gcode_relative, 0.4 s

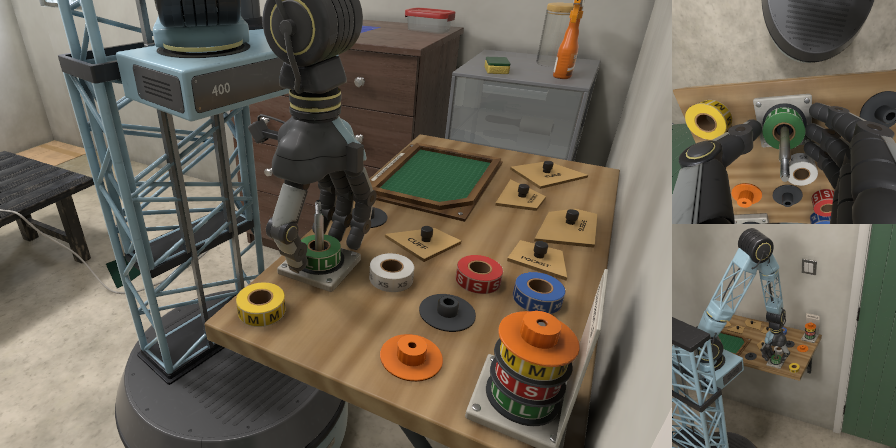R 446 -123 43, -1 0 -100, -9 100 0, 58, tips 0 -43 176, 30 41 178, 0 39 178, -30 41 178. Camera 834 -524 400, -57 64 -51, 75 66 0

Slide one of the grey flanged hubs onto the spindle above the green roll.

G91 G1 X3.8 Y0.6 Z10.2 A0.0 B0.0 C0.0 S67.4
M100 (middle) 0.0 1.4 0.2
